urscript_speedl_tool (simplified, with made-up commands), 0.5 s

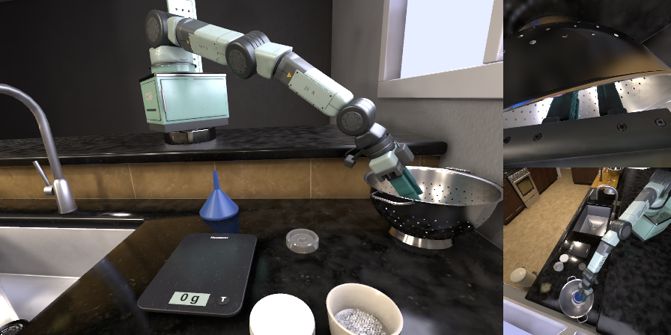R 358 235 526, 54 82 -20, 59 -20 79, 26. Camera 315, -2 27 96, 100 6 0

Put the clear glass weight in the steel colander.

speedl(in_tool([-0.040, -0.015, -0.156, 0.11, 0.04, -0.01]), a=5)
rq_move(184)
